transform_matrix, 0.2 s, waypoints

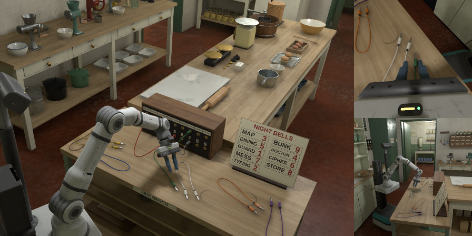R 608 -13 93, -7 -62 -78, -99 11 0, 27. Base. Camera -282 -1109 1297, 53 65 -54, 80 -60 6
matrix: -0.086 -0.993 -0.075 0.608 -0.773 0.114 -0.624 -0.013 0.628 0.004 -0.778 0.093; gripper: 0.027
base: 0.000 0.000 0.000

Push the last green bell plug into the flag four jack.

matrix: -0.168 -0.975 -0.148 0.600 -0.750 0.224 -0.622 -0.019 0.639 0.006 -0.769 0.067
